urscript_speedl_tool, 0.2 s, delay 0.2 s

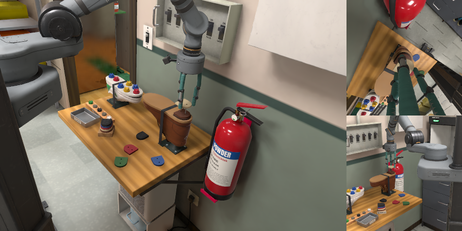R 90 477 855, 0 100 1, 48 1 -87, 55. Base. Camera 729, 5 54 84, 100 -9 0

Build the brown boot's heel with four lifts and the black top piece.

speedl(in_tool([0.002, -0.001, 0.019, 0.00, 0.00, 0.00]), a=5)
rq_move(224)
set_base([0.000, 0.000, 0.00])
